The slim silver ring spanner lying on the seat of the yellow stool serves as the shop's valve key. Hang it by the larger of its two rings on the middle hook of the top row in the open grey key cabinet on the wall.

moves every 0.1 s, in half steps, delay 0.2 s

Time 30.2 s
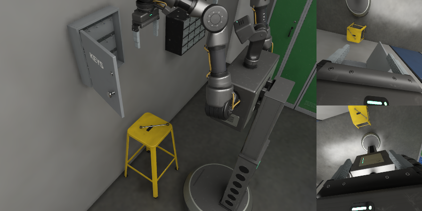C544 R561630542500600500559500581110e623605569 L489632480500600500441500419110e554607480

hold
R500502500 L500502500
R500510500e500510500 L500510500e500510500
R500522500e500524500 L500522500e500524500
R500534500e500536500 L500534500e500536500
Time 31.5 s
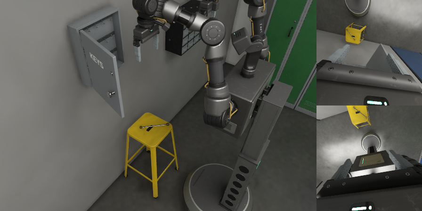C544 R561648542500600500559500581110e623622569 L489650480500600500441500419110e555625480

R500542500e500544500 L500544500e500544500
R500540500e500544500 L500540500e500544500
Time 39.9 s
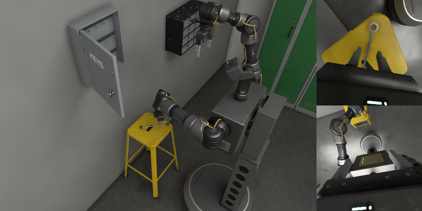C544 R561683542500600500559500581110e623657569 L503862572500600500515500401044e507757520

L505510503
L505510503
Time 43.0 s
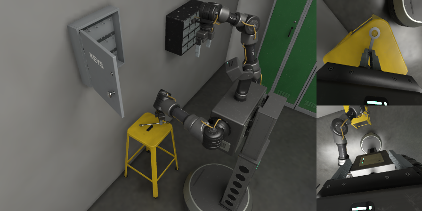C544 R561683542500600500559500581110e623657569 L505861572500600500514500401007e508756520

hold
L492470499502492500500
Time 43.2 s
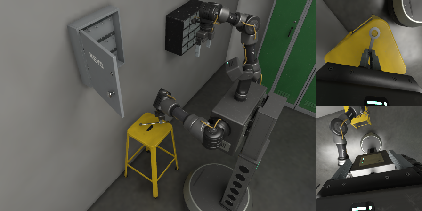C544 R561683542500600500559500581110e623657569 L505860572501600500514500401007e508756520

L482440499506482499500
L471408498512474498500
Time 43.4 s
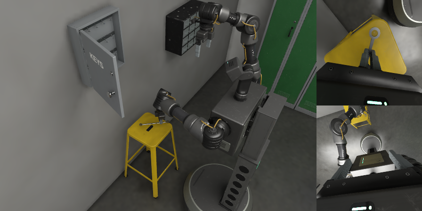C544 R561683542500600500559500581110e623657569 L505859572501600500515500401007e507755520

L467390497514470496500
L463374497516468496500
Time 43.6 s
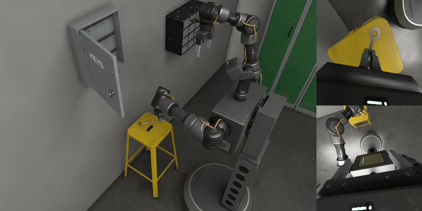C544 R561683542500600500559500581110e623657569 L502850572501600504524504403007e502748516

L463370495518466497500
L463368493518464497500
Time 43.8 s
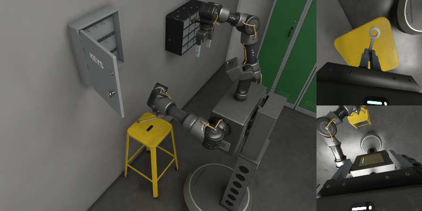C544 R561683542500600500559500581110e623657569 L498837572501599510535509407007e497740509

L461368494520464497500
L463370493520464497500
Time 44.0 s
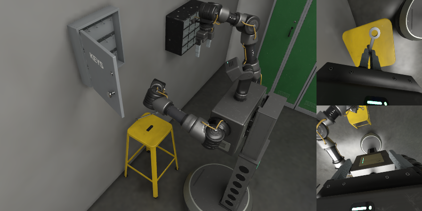C544 R561683542500600500559500581110e623657569 L494823571500599517547515413007e492732502

L463370493520464499500
L462370491522464499500
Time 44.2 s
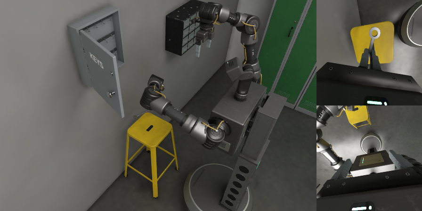C544 R561683542500600500559500581110e623657569 L490810571498597524558521421007e489725495

L462370489522464499500
L462366487524464499500
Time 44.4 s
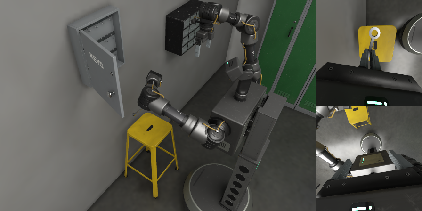C544 R561683542500600500559500581110e623657569 L487797570495595531568526432007e487718488

L463368485524464501500
L463368483526464500500
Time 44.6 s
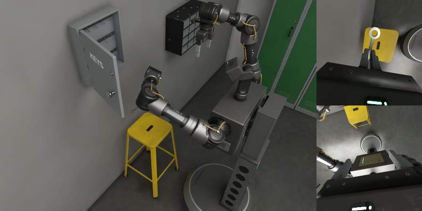C544 R561683542500600500559500581110e623657569 L483783568491592538576531443007e486713481

L461368483526464500500
L461368481526464500500
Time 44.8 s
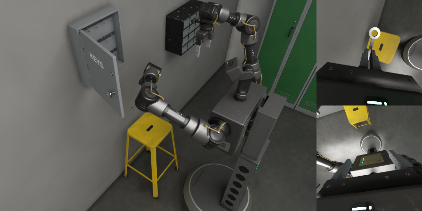C544 R561683542500600500559500581110e623657569 L479769567485588545583536457007e487707474

L461366479528462500500
L458368478532462499500e514456445
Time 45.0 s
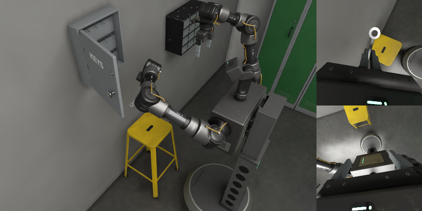C544 R561683542500600500559500581110e623657569 L475755565479583551588539472007e487703468

L456370476534464499500e515460447
L454370476536464499500
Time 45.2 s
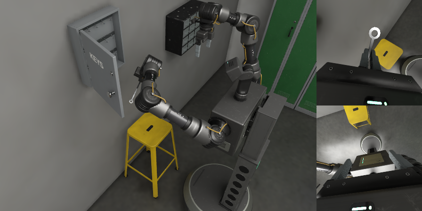C544 R561683542500600500559500581110e623657569 L470742562472577557591541489007e489698463

L452370473538464499500
L446370474540464498500
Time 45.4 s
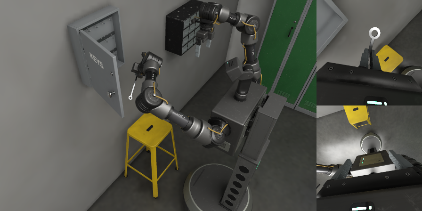C544 R561683542500600500559500581110e623657569 L466728560465570562591541506007e490694458

L444370474542464500500
L436372477542462498500
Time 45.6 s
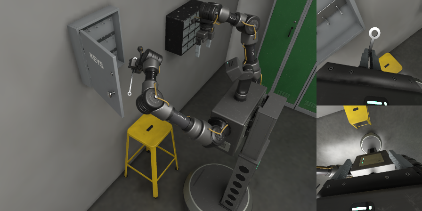C544 R561683542500600500559500581110e623657569 L460715557457561567590538523007e492692453

L432376477542462498500
L429382482542462498500
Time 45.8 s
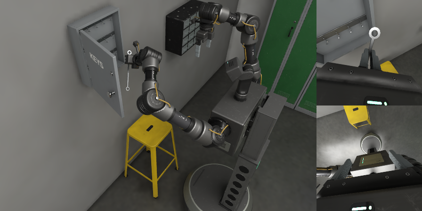C544 R561683542500600500559500581110e623657569 L454701554448551569585532541007e493690451

L427388484542462500500
L431400486538466499500
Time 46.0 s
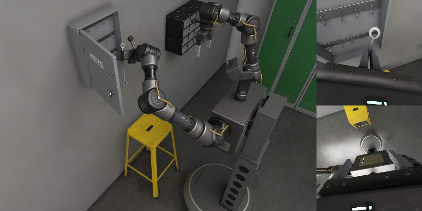C544 R561683542500600500559500581110e623657569 L446689552440541568579524556007e494688451

L442416488532470499500
L450430491526474500500
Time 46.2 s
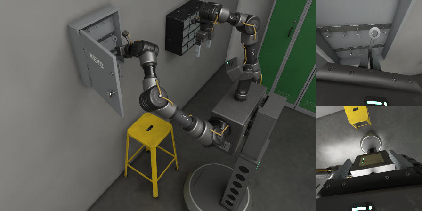C544 R561683542500600500559500581110e623657569 L439679550431532565572515568007e496686453

L461446494522480501500
L473462496516486500500
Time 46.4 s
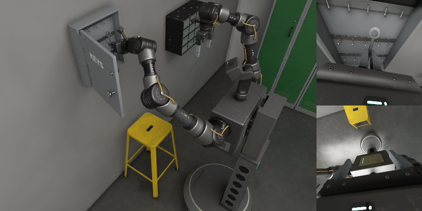C544 R561683542500600500559500581110e623657569 L433671549426526561565507576007e498685457

L483474496510490501500
L492486497506494501500
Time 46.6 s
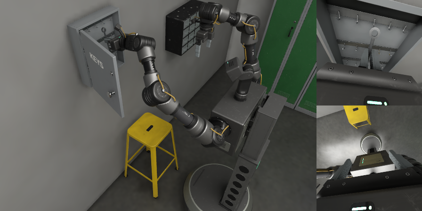C544 R561683542500600500559500581110e623657569 L430667548422523559561502579007e499684459

L498494498
L500498500
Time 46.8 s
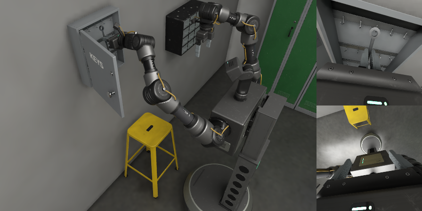C544 R561683542500600500559500581110e623657569 L429665548421521557559500581007e499684460

hold
hold
hold
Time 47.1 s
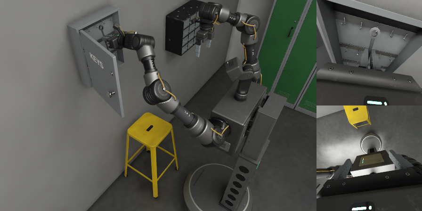C544 R561683542500600500559500581110e623657569 L429665548421521557559500581007e499684460

hold
L498500502
L497500505
L495502509
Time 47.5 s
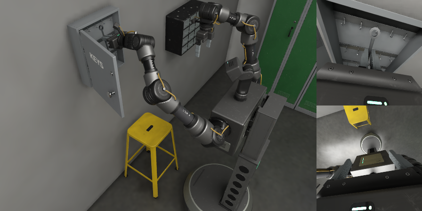C544 R561683542500600500559500581110e623657569 L429665548421521557559500581007e499684460

L495502511
L495504511
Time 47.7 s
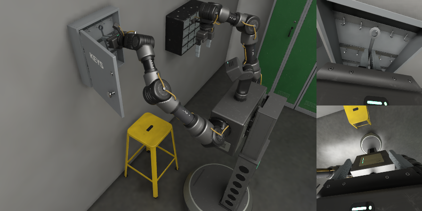C544 R561683542500600500559500581110e623657569 L428665549421521557559500581007e499684461

L495502509
L495502509
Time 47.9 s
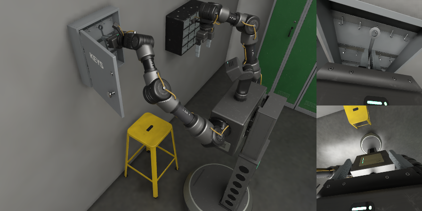C544 R561683542500600500559500581110e623657569 L428665550421521557559500581007e499684462

L495502509
L495502511
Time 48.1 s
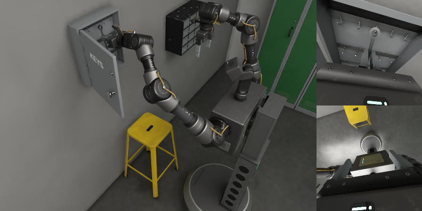C544 R561683542500600500559500581110e623657569 L427666551421521557559500581007e499684463

L495502511
L495502511
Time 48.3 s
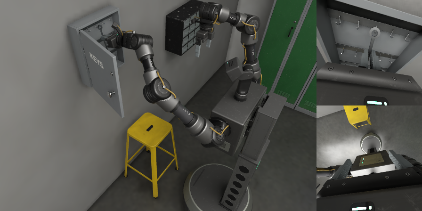C544 R561683542500600500559500581110e623657569 L426666552421521557559500581007e499685464

L495502509
L495502509
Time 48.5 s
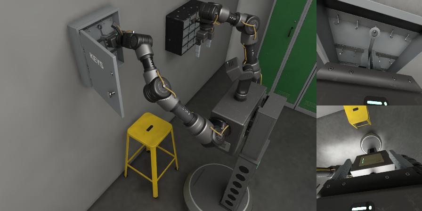C544 R561683542500600500559500581110e623657569 L426666553421521557559500581007e499685465

L495504509
L493504509
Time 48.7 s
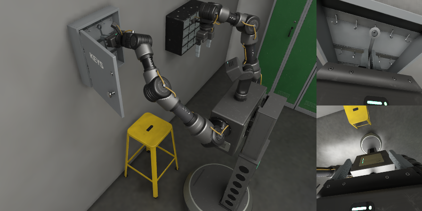C544 R561683542500600500559500581110e623657569 L425667554421521557559500581007e500685466

L493502507
L493500507
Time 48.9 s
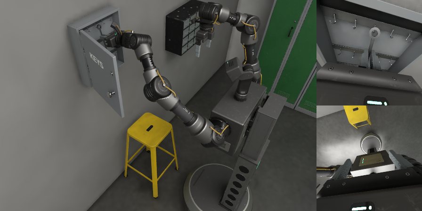C544 R561683542500600500559500581110e623657569 L425667555421521557559500581007e500685467

L493500505
L493502505
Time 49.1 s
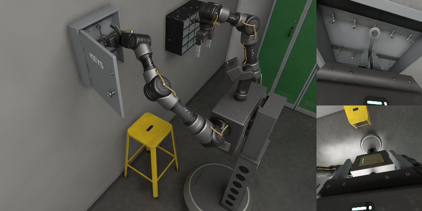C544 R561683542500600500559500581110e623657569 L424668556421521557559500581007e500685469

L493504505
L493506507
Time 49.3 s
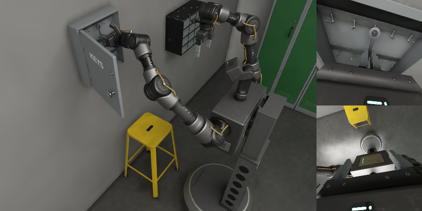C544 R561683542500600500559500581110e623657569 L423668556421521557559500581007e500686469

L493506507
L495504505
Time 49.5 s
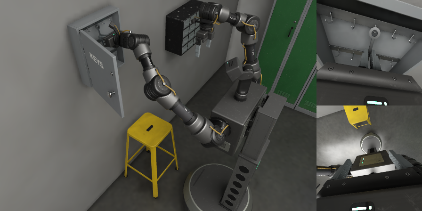C544 R561683542500600500559500581110e623657569 L422668557421521557559500581007e500686470

L495504505
L496504503
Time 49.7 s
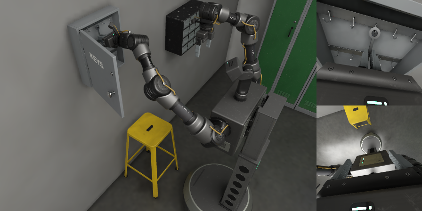C544 R561683542500600500559500581110e623657569 L421669558421521557559500581007e499687471

L498506500
L500506498
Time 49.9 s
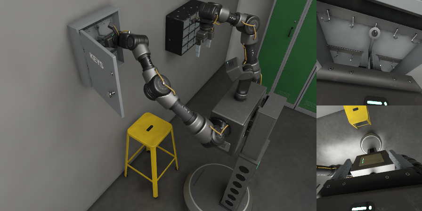C544 R561683542500600500559500581110e623657569 L421670558421521557559500581007e499687471

hold
hold
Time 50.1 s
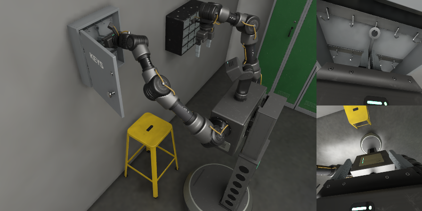C544 R561683542500600500559500581110e623657569 L421670558421521557559500581007e499687471

hold
L502498500500498500532
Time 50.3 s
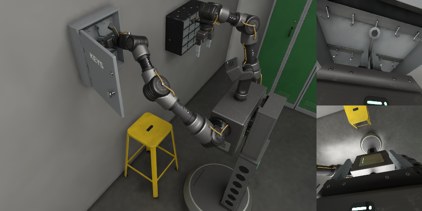C544 R561683542500600500559500581110e623657569 L421670558421521557559500581007e499687471

hold
L500500500500500500500
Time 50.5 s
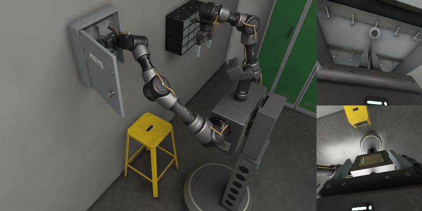C544 R561683542500600500559500581110e623657569 L421670558421521557558500581011e499687471

hold
hold
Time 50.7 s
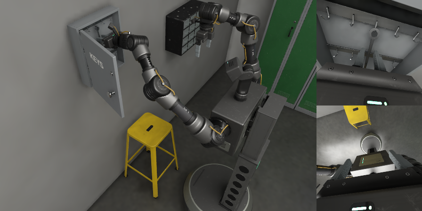C544 R561683542500600500559500581110e623657569 L421670558420521557558500581039e499687471

hold
L504500499
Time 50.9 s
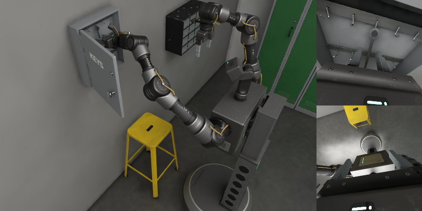C544 R561683542500600500559500581110e623657569 L421670558421521557558500581039e499687471

L518498487
L536498472500500502500e495490448
L555496458505500505500
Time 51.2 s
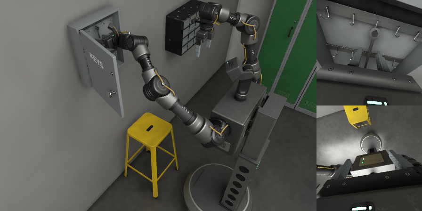C544 R561683542500600500559500581110e623657569 L421671558421521557558500581039e498687469

L566496450508500511500
L569494448510500515500
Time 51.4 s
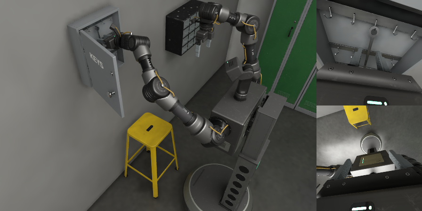C544 R561683542500600500559500581110e623657569 L426670555420520557558501581039e497686461

L568496450510500515500
L559496459510500513500
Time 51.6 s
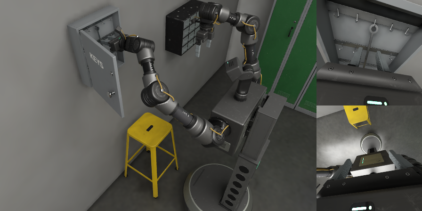C544 R561683542500600500559500581110e623657569 L433670549419514558558501581039e496687452

L550496467510500511500
L537496474507502509500
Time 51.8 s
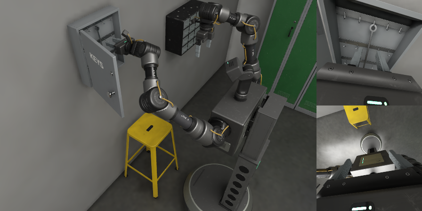C544 R561683542500600500559500581110e623657569 L440669544419507558558500581039e495688446

L525496480
L513498490502500502500
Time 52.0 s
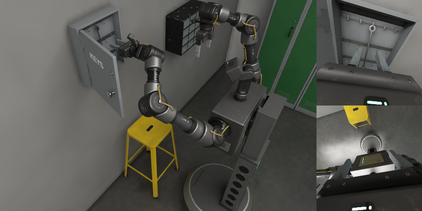C544 R561683542500600500559500581110e623657569 L444669541419502558558500581039e494688442

L506500497
hold
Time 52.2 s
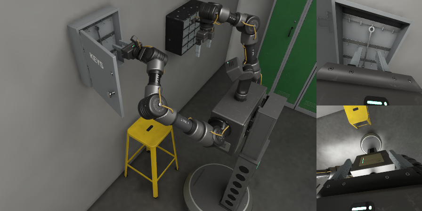C544 R561683542500600500559500581110e623657569 L447669539419500559559500581039e495688441

hold
hold
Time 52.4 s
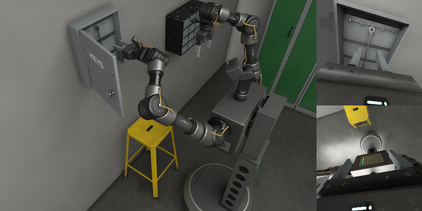C544 R561683542500600500559500581110e623657569 L447669539419500558558499581039e495688441

hold
hold
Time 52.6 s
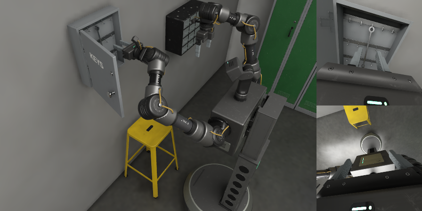C544 R561683542500600500559500581110e623657569 L447669539419500558558500581039e495688441

hold
hold
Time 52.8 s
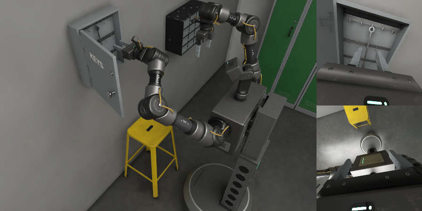C544 R561683542500600500559500581110e623657569 L447669539419500558558500581039e495688441

hold
hold
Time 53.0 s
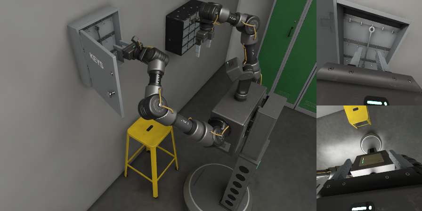C544 R561683542500600500559500581110e623657569 L447669539419500558558500581039e495688441

hold
hold
